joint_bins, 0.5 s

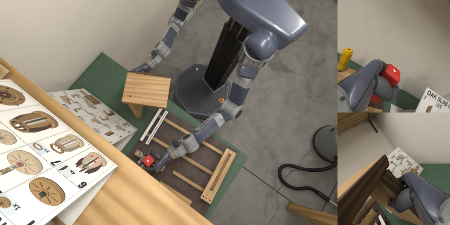R joints 41 15 -72 109 -21 -44 112, 553 -25 1067, 61 72 -32, 77 -64 1, 22, tips 15 25 125, 21 62 126, 4 62 126, -13 62 122, -28 59 109. L joints 39 39 -35 71 51 -27 51, 722 281 1087, 68 -69 -25, -72 -69 -3, 8, tips 20 -29 122, 21 -58 122, 4 -47 122, -12 -52 120, -27 -70 109. Torso joints 656. Base. Camera 632 376 2103, -14 -20 -97, -82 57 0

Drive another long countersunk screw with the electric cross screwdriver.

128 127 128 128 128 128 128 18 128 128 128 128 128 128 128 128 128 128 128 128 128 128 128 127 130 130 130 124 124 133 0 128 128 128 128 128 128 128 128 128 128 128 128 128 128 128 128 128 128 128
